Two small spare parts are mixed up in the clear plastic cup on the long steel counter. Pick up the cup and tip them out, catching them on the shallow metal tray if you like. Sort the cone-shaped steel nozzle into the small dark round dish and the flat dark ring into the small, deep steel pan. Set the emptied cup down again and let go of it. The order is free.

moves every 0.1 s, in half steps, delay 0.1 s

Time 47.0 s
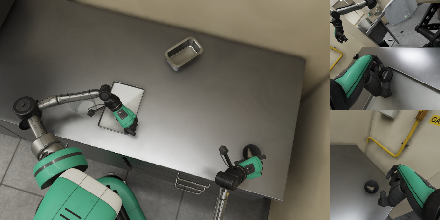C572 R582825306512594533595479524025t516519607i516574608m506544574r490540566l479539560e526810206 L457868350519598489436521574029t515483610i515423612m506456570r490459562l479460556e355826355

L500496500i501502499m500500497r499500497l500500498
L500488500m500500497l500500498
L500472500i500502499m500500497r500499497l500499498
L499460498m500500497r500499497l500499498
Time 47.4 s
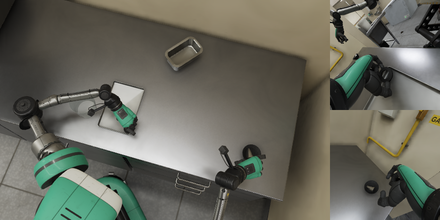C572 R582825306512594533595479524025t516519607i516574608m506544574r490540566l479539560e526810206 L457866350519598489436521574028t515483610i516424611m506456567r490460559l479460554e355826355

L499452498t500498499m500500497l500499498
L500450500m500499498r500499498
L500468500m500499498l500499499
L500488500i500501499r500499499
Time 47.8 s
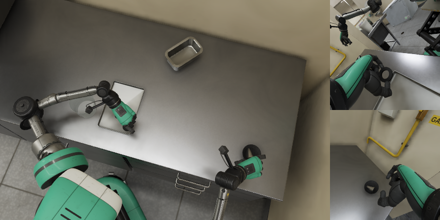C572 R582825306512594533595479524025t516519607i516574608m506544574r490540566l479539560e526810206 L457856350519597489436521574028t515483610i516424611m506455563r490458556l478459552e356826356

Lr499499499
hold
L502498503500498500500
L512490519502492499500
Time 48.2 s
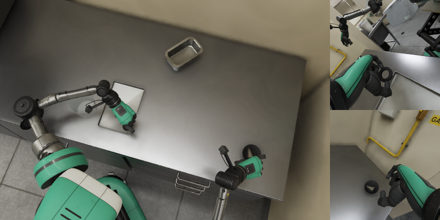C572 R582825306512594533595479524025t516519607i516574608m506544574r490540566l479539560e526810206 L457856350519597488436521574028t515482610i516424610m506455562r490457556l478458551e356826356

L525480536503484498500
L538472557503474498500
L549466571505468496500
L555464579506464495500
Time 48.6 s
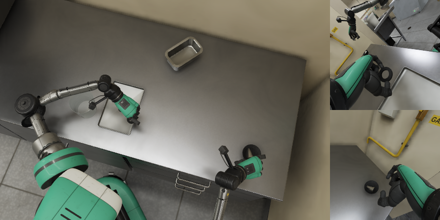C572 R582825306512594533595479524025t516519607i516574608m506544574r490540566l479539560e526810206 L464851359522597493427521565028t515482610i516424610m506455562r489457556l478458551e358823358

L556468580506462495500
L557474582507462492500
L557480582507462492500
L557488585506462495500
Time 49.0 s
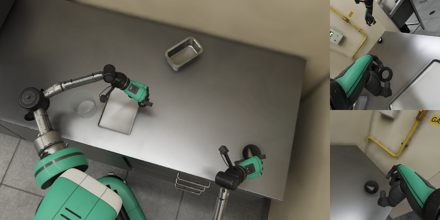C572 R582825306512594533595479524025t516519607i516574608m506544574r490540566l479539560e526810206 L476845377526597503413522544028t515482610i516424610m506455562r489457556l478458551e364816363

L557494585506460495500t499499499
L559498584508460494500
L557500582508462494500e545466516
L557502582508462494500e552470516
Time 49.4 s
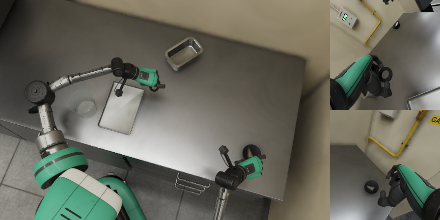C572 R582825306512594533595479524025t516519607i516574608m506544574r490540566l479539560e526810206 L488844395526595515405523519028t515482609i516424610m506455562r489457556l478458551e373807366

L559502584508462494500
L560500582508462494500t501498499
L559502584508460494500
L559502584508460494500
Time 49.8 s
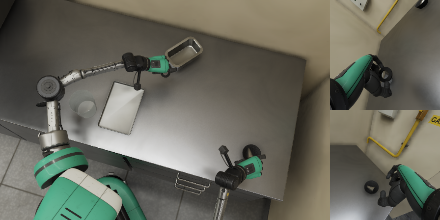C572 R582825306512594533595479524025t516519607i516574608m506544574r490540566l479539560e526810206 L500844413524594525404526494028t515482608i516424610m506455562r489457556l478458551e386800369

L560502585508462494500i500502499
L560504585508462494500
L556506583506462495500
L551510574506466495500
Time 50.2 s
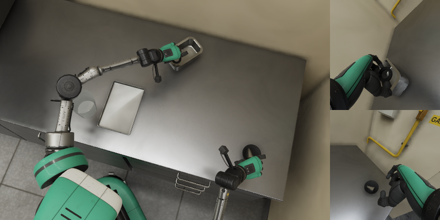C572 R582825306512594533595479524025t516519607i516574608m506544574r490540566l479539560e526810206 L512844432519592535410530469028t515482608i516424610m506455562r489457556l478458551e405794368

L546516563506470495500
L533518547506478495500
L521514531505486496500
L509508516504492499500
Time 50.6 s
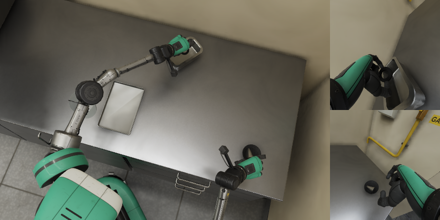C572 R582825306512594533595479524025t516519607i516574608m506544574r490540566l479539560e526810206 L520847443514590541418534454028t515482608i516424610m506455562r489457556l478458551e424797365

hold
hold
L500500500
hold
L500502500
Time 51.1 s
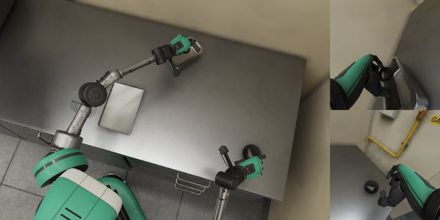C572 R582825306512594533595479524025t516519607i516574608m506544574r490540566l479539560e526810206 L521848445514590542419535452028t515482608i516424610m506455562r489457556l478458551e428799364

L501518502
L502534503
L502546503498500501500
L501550502
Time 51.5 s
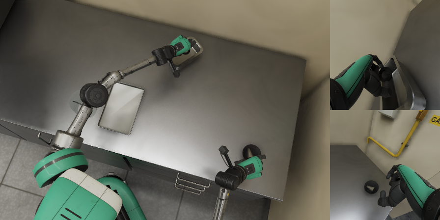C572 R582825306512594533595479524025t516519607i516574608m506544574r490540566l479539560e526810206 L521852445513590542419535452028t515482608i516424610m506455562r489457556l478458551e429801363

L500548500t500498499i501503498
L500542500t500497498i501503497
L500532500e514512495
L500524500t501494498i501505499e514502492
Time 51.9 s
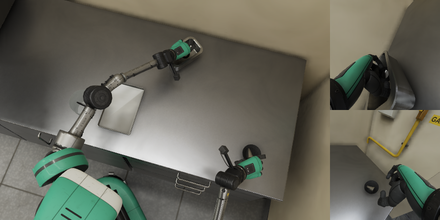C572 R582825306512594533595479524025t516519607i516574608m506544574r490540566l479539560e526810206 L521862445513590542419534452027t515482608i516425608m506455562r489457556l478458551e431806363

L500510500e511498494
hold
hold
hold
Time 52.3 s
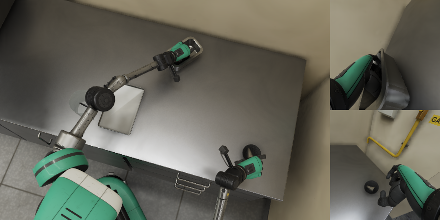C572 R582825306512593533595479524025t516519607i516574608m506544574r490540566l479539560e526810206 L522865445513590542419534452026t516481606i517426608m506455562r489457556l478458551e433806362

Lt500496499i500503499
Lt500499500i500501500
Lt500501500i500499500
Lt499502500i500499500
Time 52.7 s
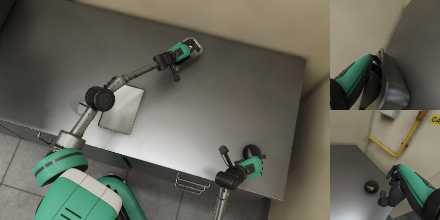C572 R582825306512594533595479524025t516519607i516574608m506544574r490540566l479539560e526810206 L522865445513590542419534452025t516480606i516425608m506455562r489457556l478458551e434806362

Lt499502501i500498500
Lt500503502i500498500
Lt500506507i499493505m500501502r500501501l500501501
Lt500509510i499492508m500501506r501503503l500500503
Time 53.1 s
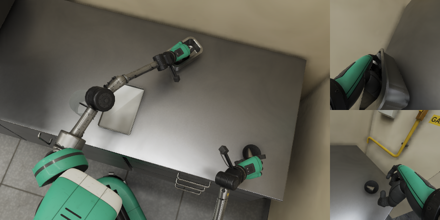C572 R582825306512594533595479524025t516519607i516574608m506544574r490540566l479539560e526810206 L522865445513590542419534452029t515483607i516423608m506455562r489457556l478458551e434806362

Lt500506506i499494507m500500507r500500505l501502505
Lt499504502m500500506r500501504l501501503
L498504501t499505501m500500506r500500507l501502505
L498486501t499506501r500501505
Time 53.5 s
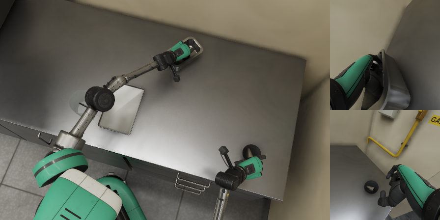C572 R582825305512593533595479524025t516519607i516574608m506544574r490540566l479539560e526810206 L522864445513590542419534452037t515487615i515415616m506456569r490459560l478460555e434806362

L498462501m500500503r500500504
L498438501t501502500m500500502r500500502l500500502
L498422497t501499500
L493418488499500498500
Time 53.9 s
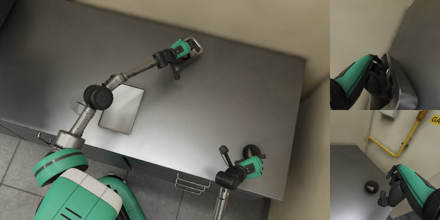C572 R582825306512594533595479524025t516519607i516574608m506544574r490540566l479539560e526810206 L521857446513590542419534452042t514492616i515415617m506456574r490460565l479461559e432802362

L485420476497500500500
L472426463494500499500
L465432451492500499500
L464442452492498499500
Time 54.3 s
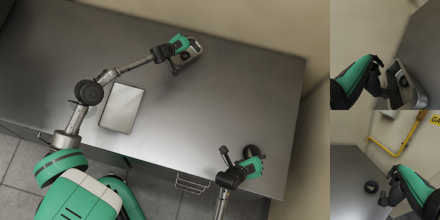C572 R582825306512594533595479524025t516519607i516574608m506544574r490540566l479539560e526810206 L519841441514591540419534452040t515491616i515415617m506456574r490460566l478461560e424790363

L470454460
L480468470496500501500
L487478480496500501500
L493490490
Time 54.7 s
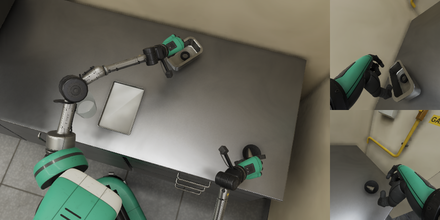C572 R582825306512594533595479524025t516519607i516574608m506544574r490540566l479539560e526810206 L513831432515592537420533450040t515491616i515415617m506456574r490460566l478461560e413780362

hold
L499500498
hold
hold
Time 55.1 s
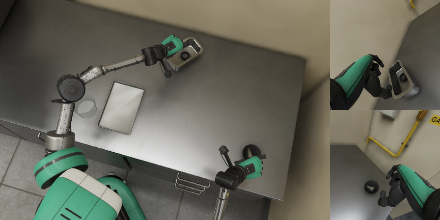C572 R582825306512594533595479524025t516519607i516574608m506544574r490540566l479539560e526810206 L512829431514592535420532449040t515491616i515415617m506456574r490460566l478461560e412780362

hold
hold
hold
hold
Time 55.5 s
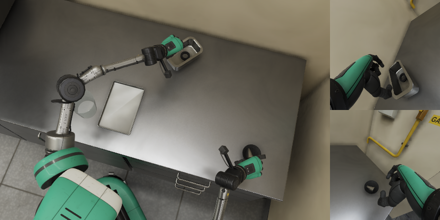C572 R582825306512594533595479524025t516519607i516574608m506544574r490540566l479539560e526810206 L512829431514592535420532449040t515491616i515415617m506456574r490460566l478461560e412780362

hold
hold
hold
hold
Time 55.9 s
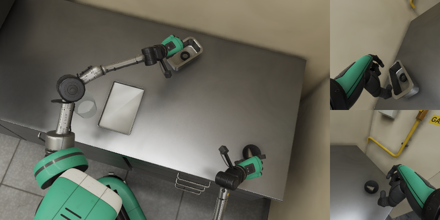C572 R582825306512594533595479524025t516519607i516574608m506544574r490540566l479539560e526810206 L512829431514592535420532449040t515491616i515415617m506456574r490460566l478461560e412780362

done
